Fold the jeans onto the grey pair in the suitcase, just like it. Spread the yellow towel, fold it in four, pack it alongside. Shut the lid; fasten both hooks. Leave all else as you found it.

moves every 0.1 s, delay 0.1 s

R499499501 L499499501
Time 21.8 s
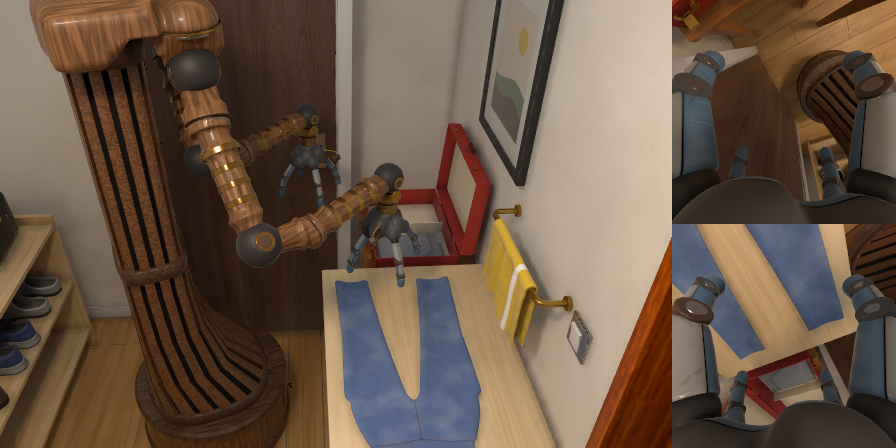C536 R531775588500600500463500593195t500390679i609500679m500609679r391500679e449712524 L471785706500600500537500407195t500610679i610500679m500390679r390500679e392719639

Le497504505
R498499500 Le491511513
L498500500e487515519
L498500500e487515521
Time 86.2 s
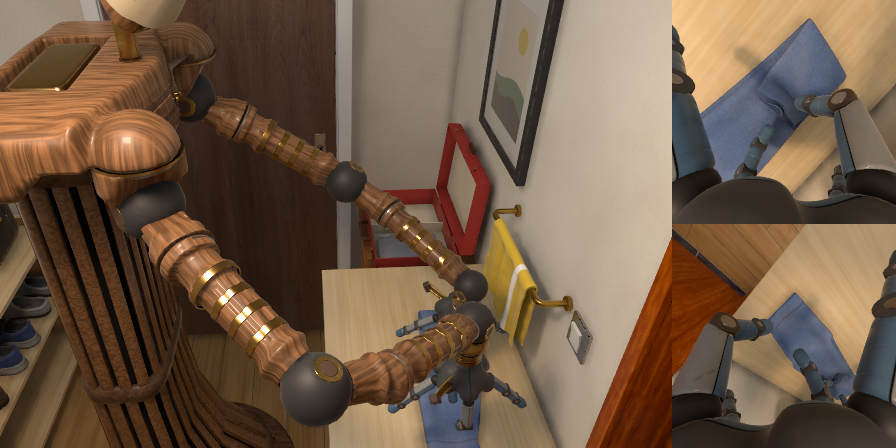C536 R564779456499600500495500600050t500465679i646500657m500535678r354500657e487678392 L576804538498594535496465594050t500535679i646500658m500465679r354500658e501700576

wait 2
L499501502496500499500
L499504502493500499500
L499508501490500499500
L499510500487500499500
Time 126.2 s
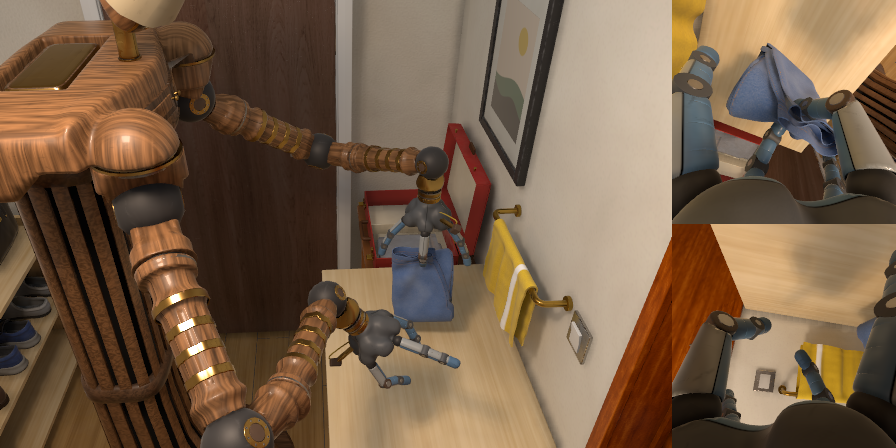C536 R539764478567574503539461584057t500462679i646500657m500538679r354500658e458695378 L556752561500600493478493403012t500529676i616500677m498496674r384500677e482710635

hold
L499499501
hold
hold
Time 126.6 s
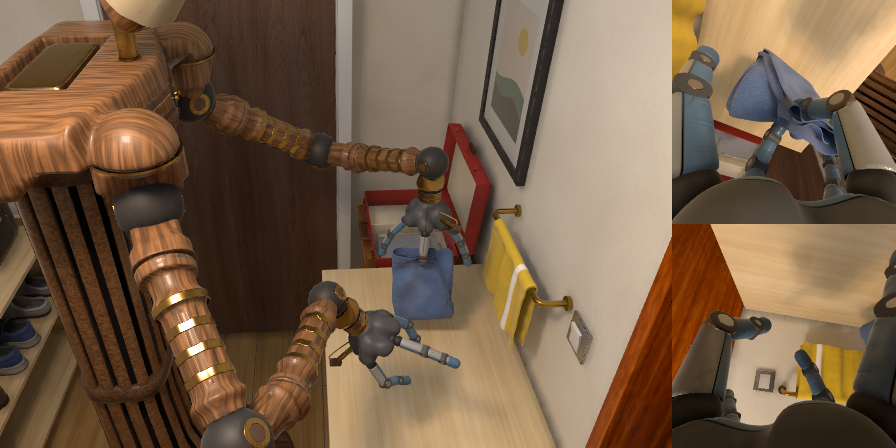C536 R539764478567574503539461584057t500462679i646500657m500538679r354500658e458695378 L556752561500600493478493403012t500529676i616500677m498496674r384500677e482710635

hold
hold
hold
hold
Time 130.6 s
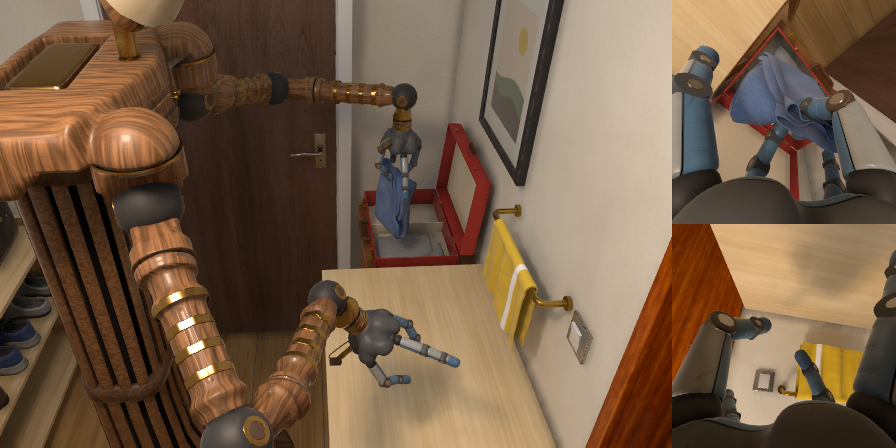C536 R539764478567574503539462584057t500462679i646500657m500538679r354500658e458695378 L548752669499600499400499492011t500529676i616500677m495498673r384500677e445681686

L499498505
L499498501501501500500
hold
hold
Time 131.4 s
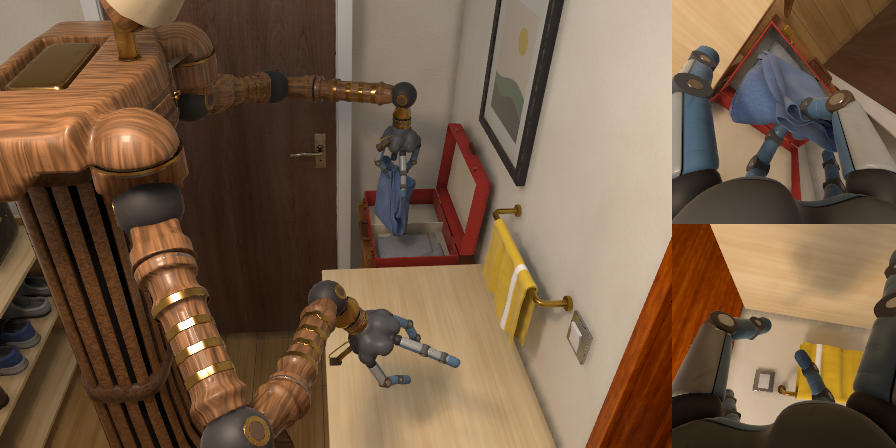C536 R539764478567574503539462584057t500462679i646500657m500538679r354500658e458695378 L548752672499600500400499495011t500529676i616500677m495498673r384500677e444679686

hold
hold
hold
hold
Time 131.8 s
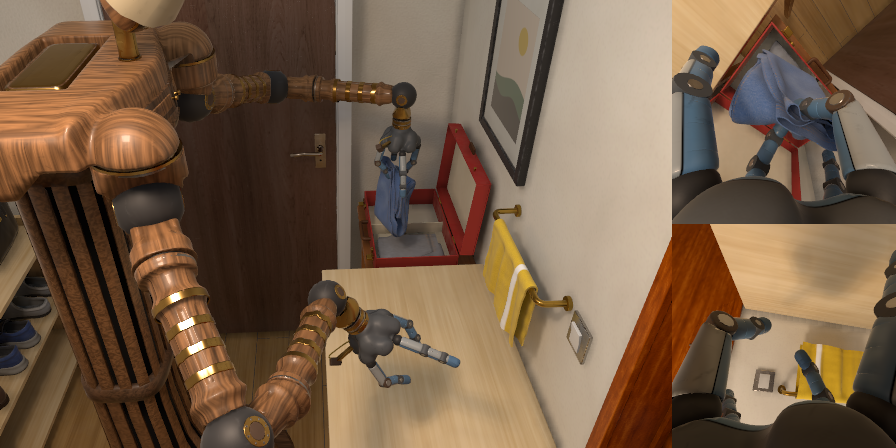C536 R539764478567574503539462584057t500462679i646500657m500538679r354500658e458695378 L547752671499600500400499495011t500529676i616500677m495498673r384500677e444680686

hold
hold
hold
hold
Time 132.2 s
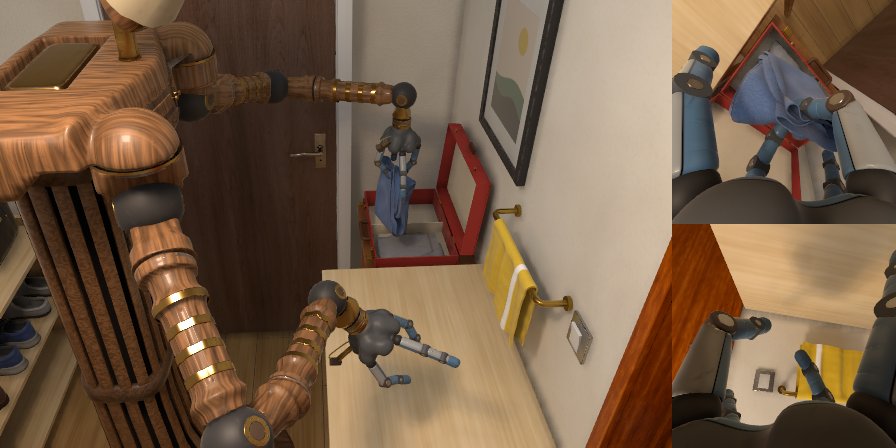C536 R539764478567574503539462584057t500462679i646500657m500538679r354500658e458695378 L548752671499600500400499495011t500529676i616500677m495498673r384500677e444680686

hold
hold
hold
hold
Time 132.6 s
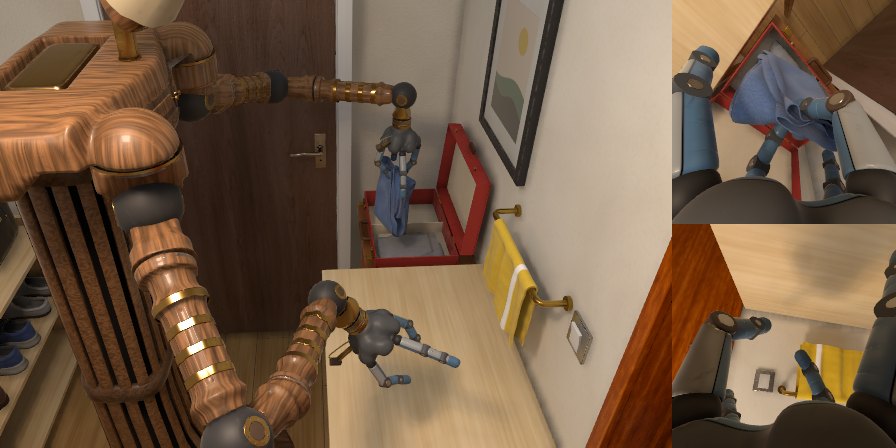C536 R539764478567574503539462584057t500462679i646500657m500538679r354500658e458695378 L548752671499600500400499495011t500529676i616500677m495498673r384500677e444680686

hold
hold
L497502498499502500500
L495506497499505500500
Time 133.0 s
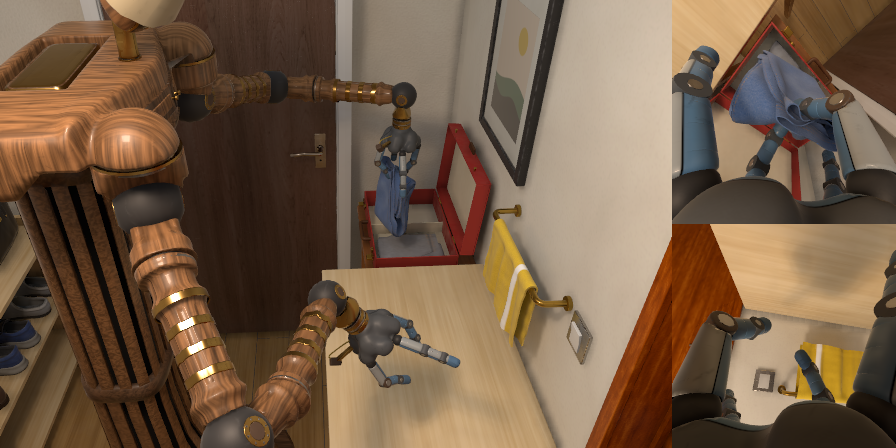C536 R539764478567574503539462584057t500462679i646500657m500538679r354500658e458695378 L547752671499600500400499496011t500529676i616500677m495498673r384500677e444680686

L493511497500507500500
L492515497500509500500
L492518497500509499500
L493518497500509499500
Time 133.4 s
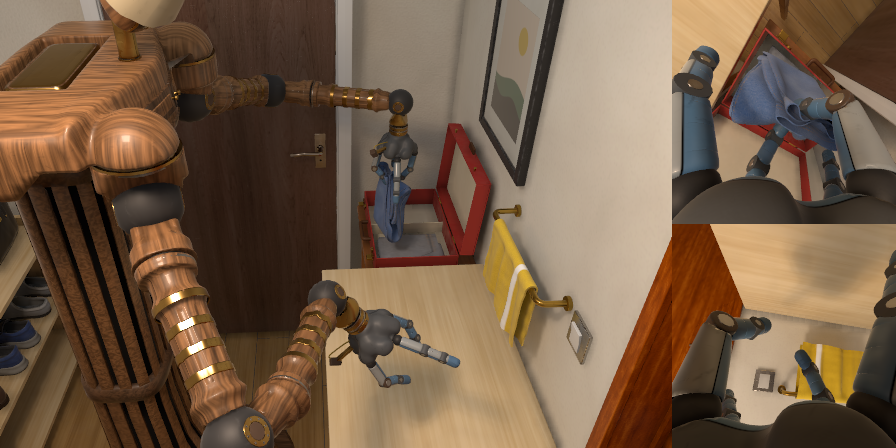C536 R539764478567574503539462584057t500462679i646500657m500538679r354500658e458695378 L545759670500600500400500507011t500529676i616500677m495498673r384500677e442683686

L495518497500508500500e501504498
L497518498500507500500
L498518499
L499518499500502500500
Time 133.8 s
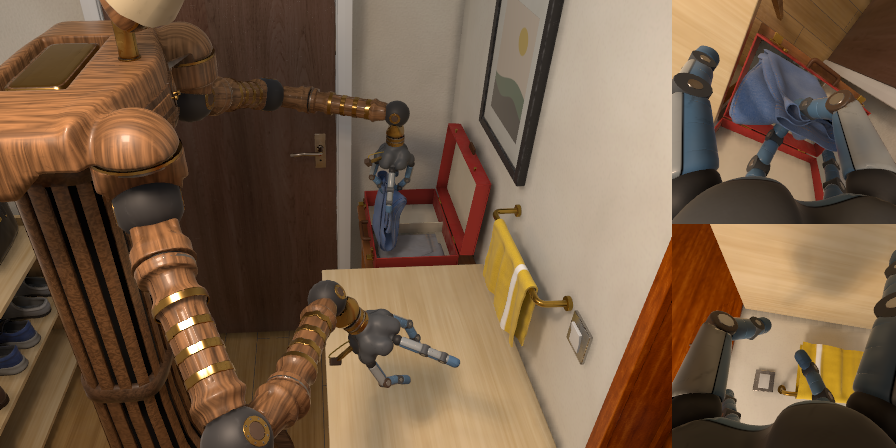C536 R539764478567574503539462584057t500462679i646500657m500538679r354500658e458695378 L543768670500600499402500519011t500529676i616500677m494498673r384500677e440686686

L499519499
L498519499
L498517499
L499514499
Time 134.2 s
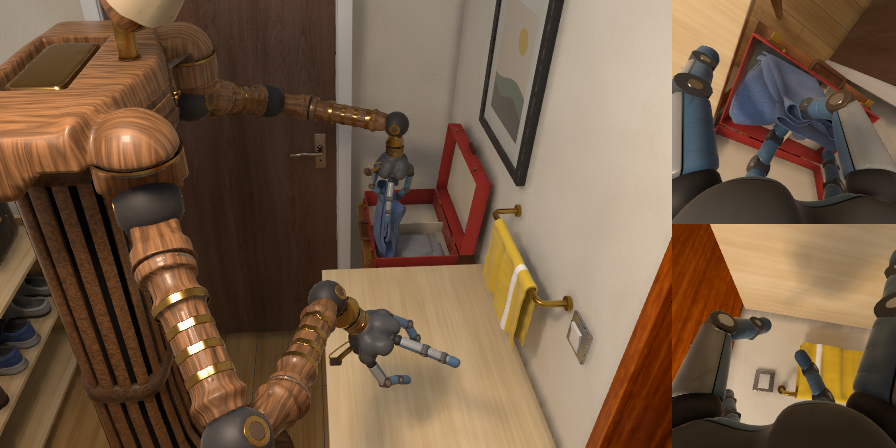C536 R539764478567574503539462584057t500462679i646500657m500538679r354500658e458695378 L543777670500600499402500519011t500529676i616500677m494498673r384500677e440690683

L499510499500501500500
L499506499
L499502499
hold
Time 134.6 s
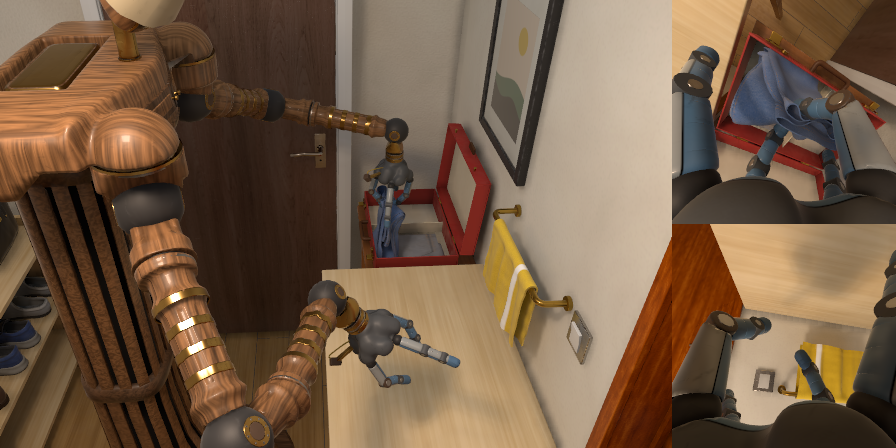C536 R539764478567574503539462584057t500462679i646500657m500538679r354500658e458695378 L543782670500600499402500520011t500529676i616500677m494498673r384500677e441693682

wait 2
L503499499501500499500e507497499
L508500499501499499500e511497497
L512501500e516499494
L516503500500498499500e518500492
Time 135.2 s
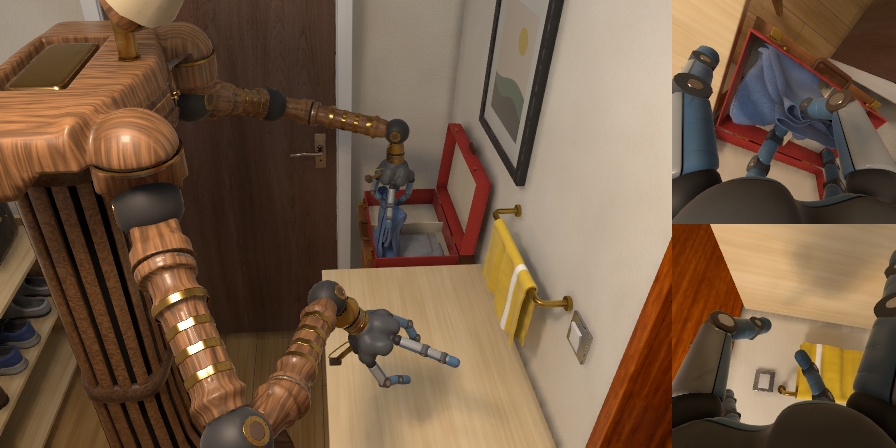C536 R539764478567574503539462584057t500462679i646500657m500538679r354500658e458695378 L545783670501600500402501519011t500529676i616500677m494498673r384500677e442693682

L518503500
L518503500501498498500
L517504500501498498500
L516506500501498499500
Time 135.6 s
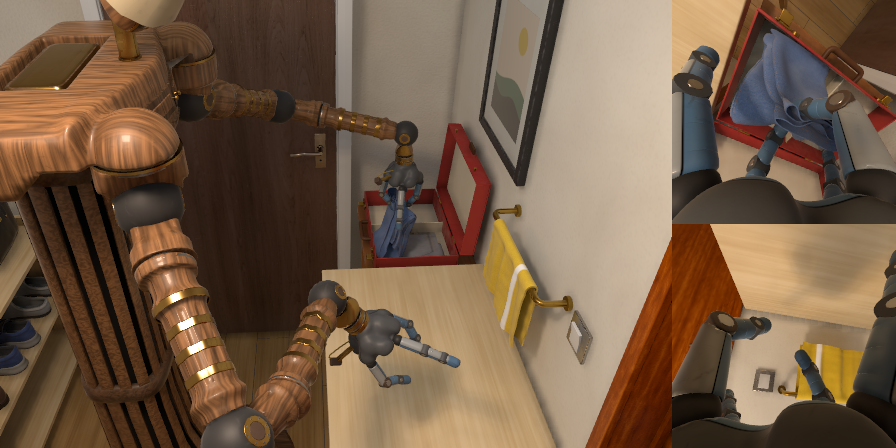C536 R539764478567574503539462584057t500462679i646500657m500538679r354500658e458695378 L553785670502600500401502517011t500529676i616500677m494498673r384500677e450693678

L516506500501498498500
L516506500501497498500
L515507501501497498500
L515508500500497498500
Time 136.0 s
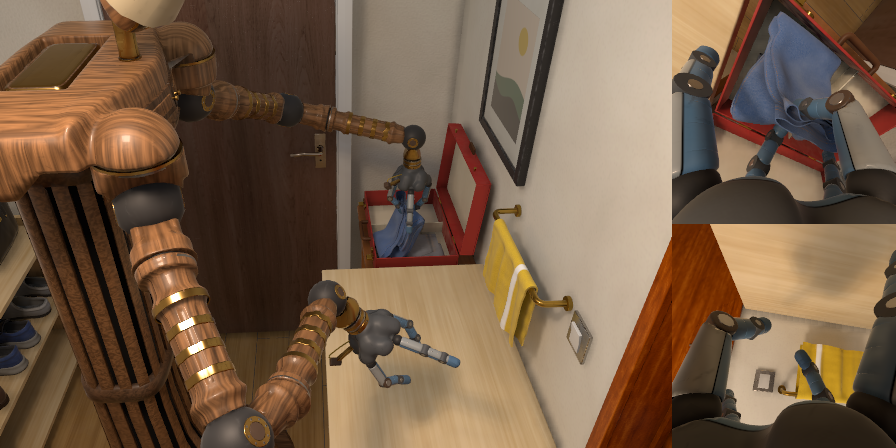C536 R539764478567574503539462584057t500462679i646500657m500538679r354500658e458695378 L561788671503600500401503513011t500529676i616500677m494498673r384500677e456694674

L514509501500497499500
L514510500501498499500
L514511499501498498500e519500486
L513511500500497498500
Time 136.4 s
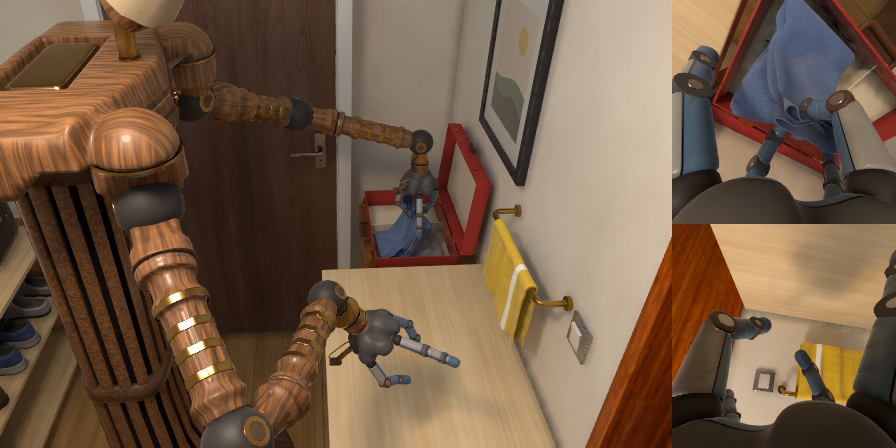C536 R539764478567574503539462584057t500462679i646500657m500538679r354500658e458695378 L568793671505600500400505509011t500529676i616500677m495498673r384500677e464695668

L512511501500497498500
L512512500501497498500
L512512500501497499500
L511512500500497499500
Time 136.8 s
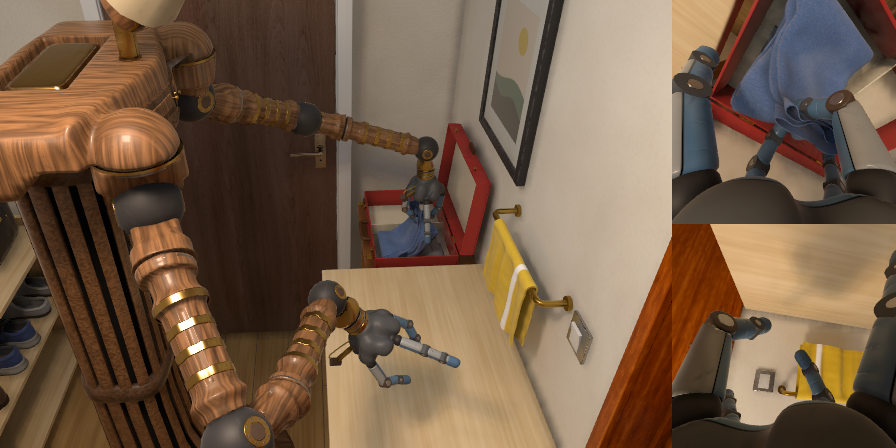C536 R539764478567574503539462584057t500462679i646500657m500538679r354500658e458695378 L574800672507600501400507504011t500529676i616500677m495497673r384500677e470696662

L510513500500497498500
L510513501501497498500
L509512500501497499500
L508511500500497499500
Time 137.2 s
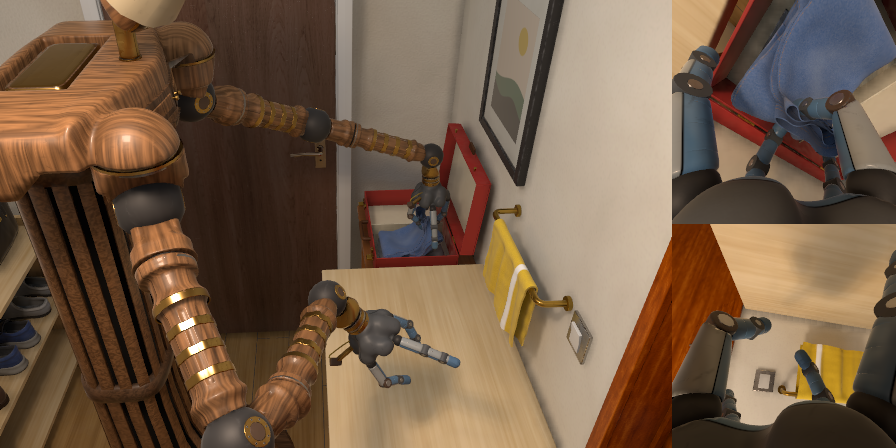C536 R539764478567574503539462584057t500462679i646500657m500538679r354500658e458695378 L580806672508600500400508499011t500529676i616500677m496497673r384500677e478698653

L505508500
L502505499501499499500
hold
hold
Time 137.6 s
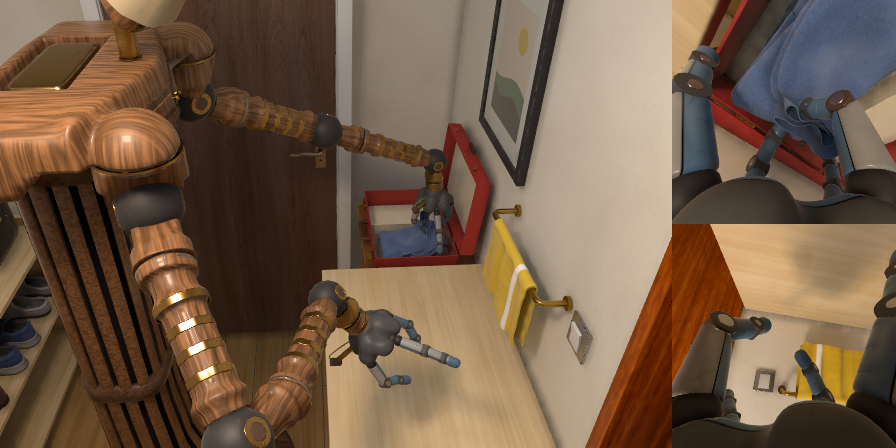C536 R539764478567574503539462584057t500462679i646500657m500538679r354500658e458695378 L583811672508600500400508496011t500529676i616500677m496497673r384500677e486697644

hold
hold
L498498499
hold
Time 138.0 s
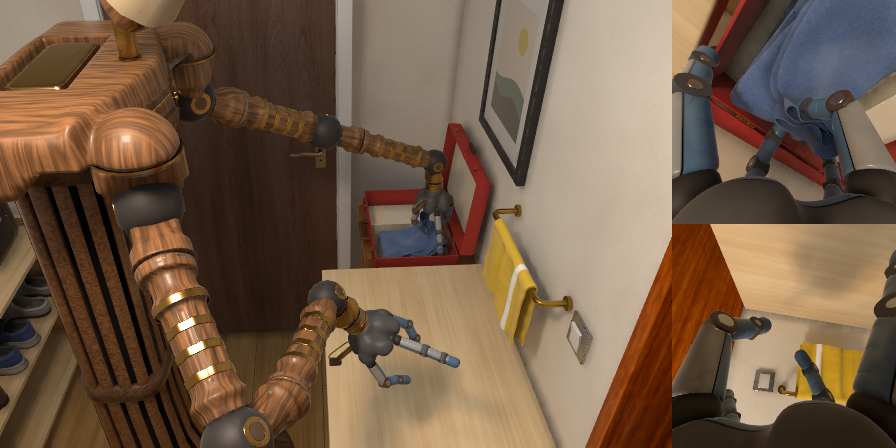C536 R539764478567574503539462584057t500462679i646500657m500538679r354500658e458695378 L583811673508600501400509496011t500529676i616500677m496497673r384500677e485698644

L497498499
L494498499
L492499499
L492499499500500499500
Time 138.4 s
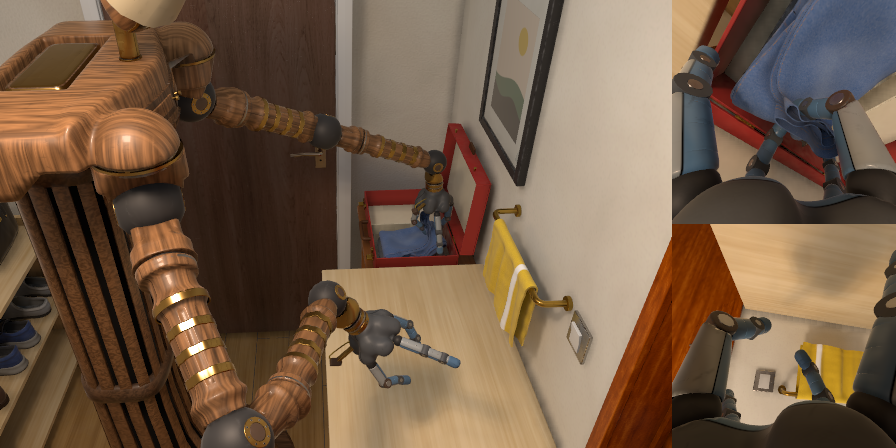C536 R539764478567574503539461584057t500462679i646500657m500538679r354500658e458695378 L583811672508600501400508496011t500529676i616500677m496497673r384500677e484698645

L494499499
hold
L498498499
hold
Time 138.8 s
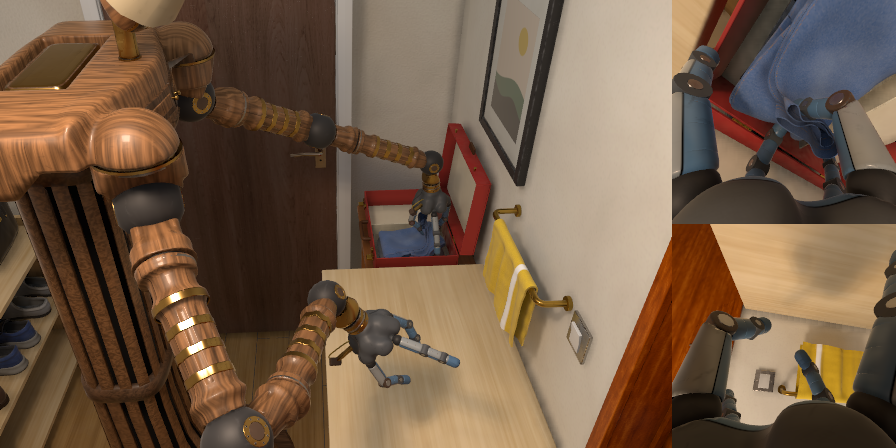C536 R539764478567574503539462584057t500462679i646500657m500538679r354500658e458695378 L581812673509600501401509496011t500529676i616500677m496497673r384500677e481699648

hold
hold
hold
L497497500
hold
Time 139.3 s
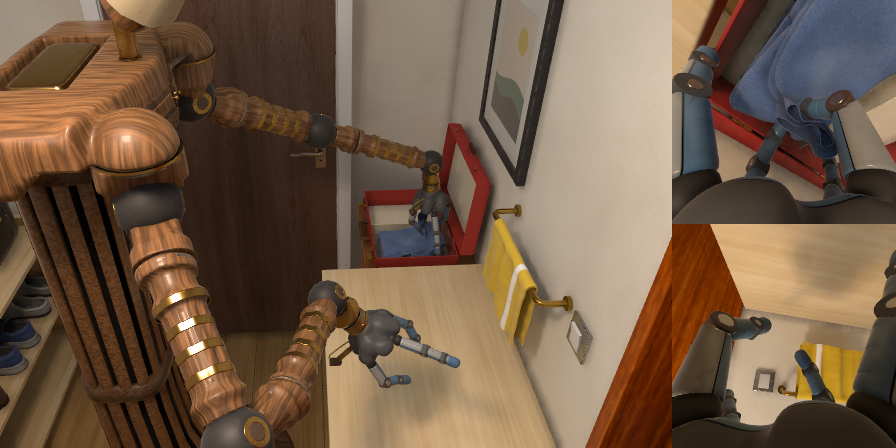C536 R539764478567574503539461584057t500462679i646500657m500538679r354500658e458695378 L581812673509600501401509496011t500529676i616500677m496497673r384500677e481699648

L497498500
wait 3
Lm504519485
L499498499t500490495i507500496m504507493r493500497
Lt500501500i517500491m504484502r483500491
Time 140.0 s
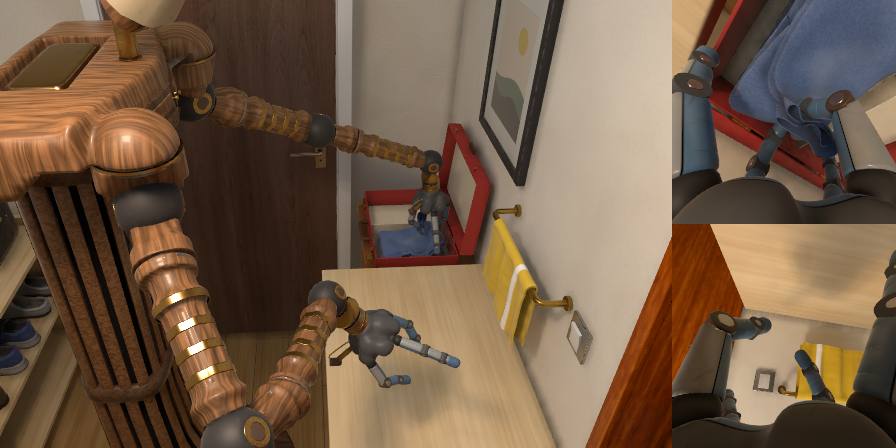C536 R539764478567574503539462584057t500462679i646500657m500538679r354500658e458695378 L581811673509600501401509496011t500528676i616500677m496497673r384500677e480699649

Lt500508503i522500486m504474504r475500485
Lt500510503i520500486m503469505r481500487
Lt500509503i515500489m502471504r486500489
Lt500503501m501485502r495500495
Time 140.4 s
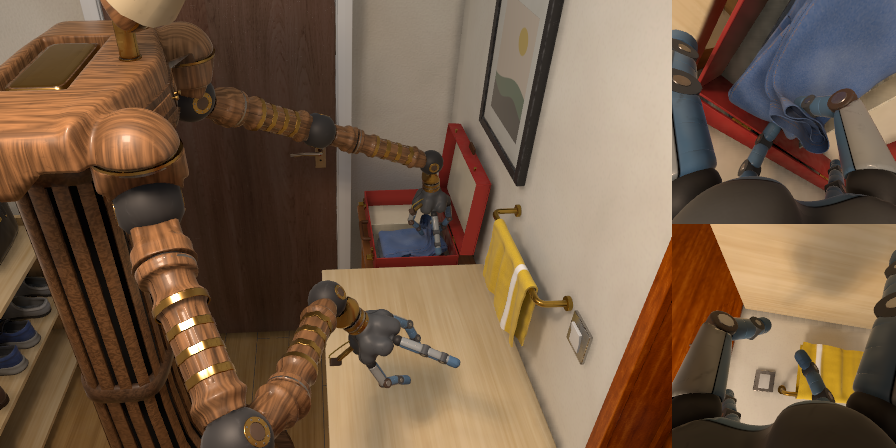C536 R539764478567574503539461584057t500462679i646500657m500538679r354500658e458695378 L581811673509600501401509496042t500535678i637500665m500474677r360500663e481699649

Lm500497501r495500496
Lt500499499i501500499r495500496
L499498499m500503500
L499497499
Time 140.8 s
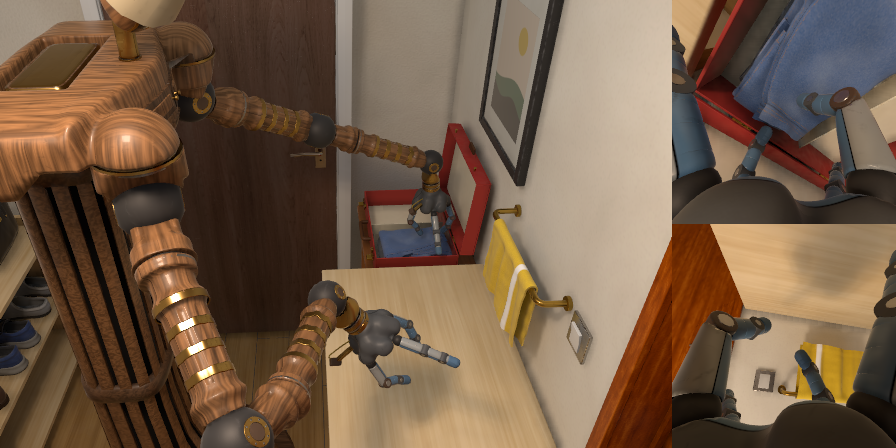C536 R539764478567574503539461584057t500462679i646500657m500538679r354500658e458695378 L581811673509600501401509496058t500538679i646500658m500460679r357500661e481699649

L499497499
L499497499
L499497499
L499497499
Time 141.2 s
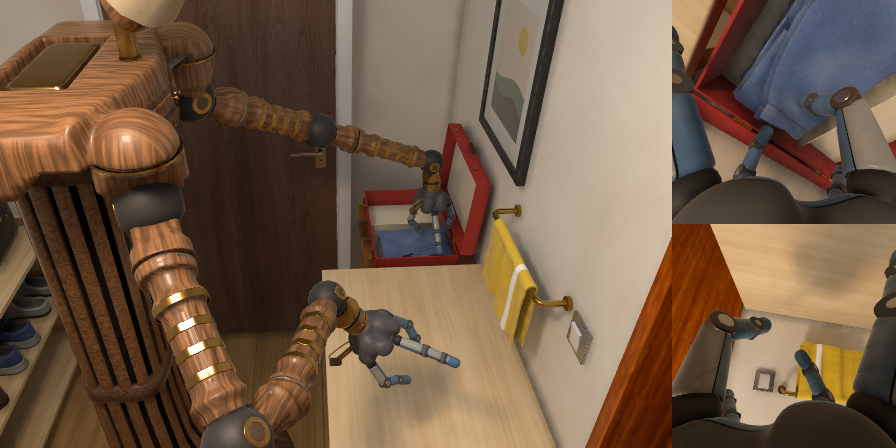C536 R539764478567574503539461584057t500462679i646500657m500538679r354500658e458695378 L581811673509600501401509496056t500538679i646500657m500461679r354500658e481699648

L500497499
L500497499
L499497499
L498497499
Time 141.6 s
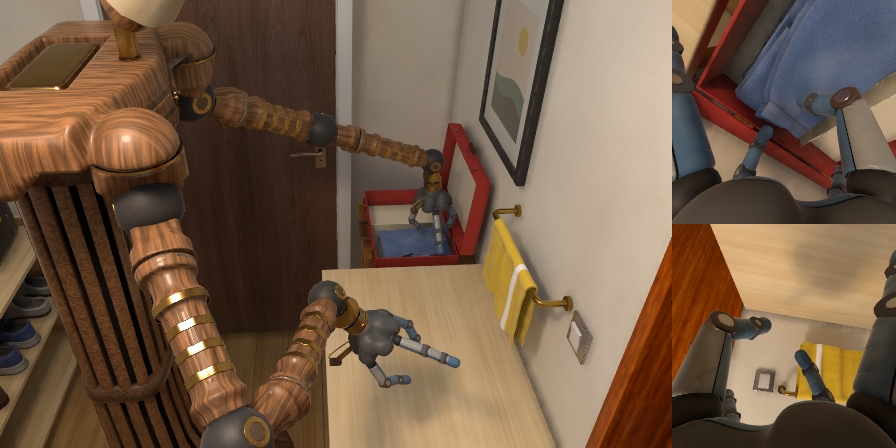C536 R539764478567574503539461584057t500462679i646500657m500538679r354500658e458695378 L582810673509600501401509496056t500538679i646500657m500462679r354500658e482698648

hold
L498498499
hold
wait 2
R501500500500499499500t500503500m500497500 L496489499t500498501m500504500
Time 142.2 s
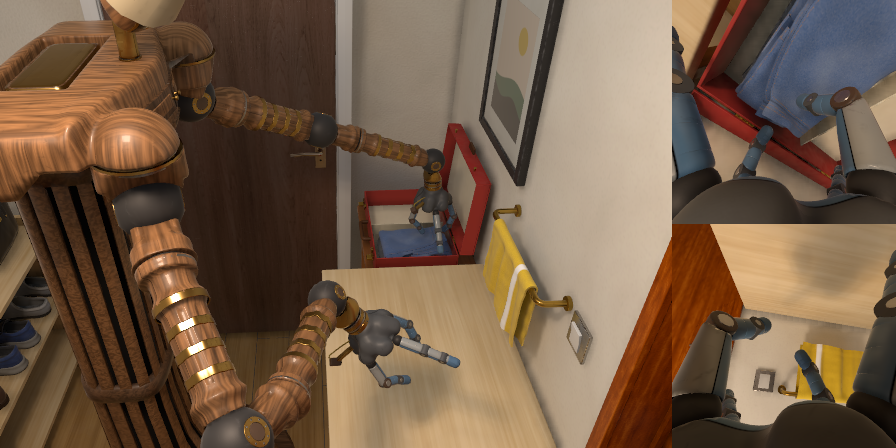C536 R539764478567574503539461584057t500462679i646500657m500538679r354500658e458695378 L582810673509600501401509496056t500538679i646500657m500462679r354500658e482698648

R503500499500498497500t500505500m500495500 L494478499t500496501m500506500
R505500499499496496500t500505500m500495500 L490466500t500495500m500506500e483489528
R507500500499494495500t500505500m500495500 L487459499t500494500m500506500e480486531
R509501500499493493500t500501500m500499500 L485458500500501499500t500493497i498500502m500509496r502500501e477488529
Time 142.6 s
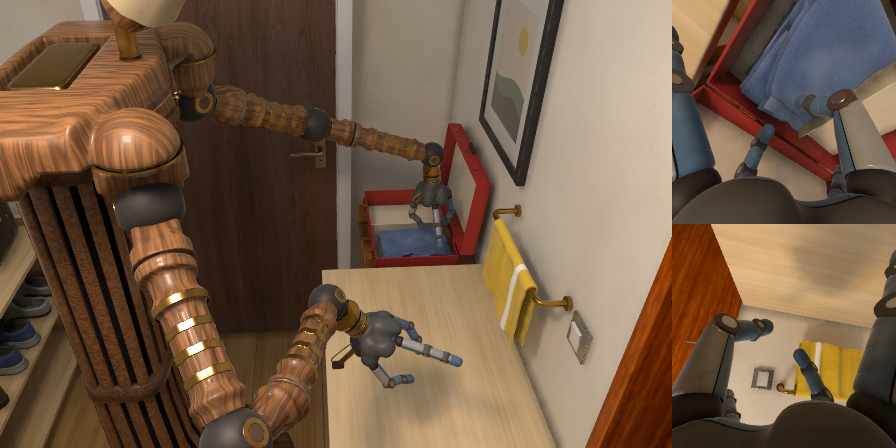C536 R541765478570572505535461585048t500466679i646500657m500534679r354500658e457694378 L580802672509600502401510496048t500534679i646500657m500466679r354500658e475696657

R510501499499493493500t500506497i497500503m500491496r503500502 L484463497501504497500t500498500i501500500m500502500r501500500e474492527
R509501499500493493500t500502500i500500501m500498500r500500499 L483470494502507494500r499500499
R509501499500494493500t500504499i499500501m500494498r501500500 L482476489503509492500t500501501
R509501499499494494500t500508497i496500503m500489495r504500503 L481480484504511491500
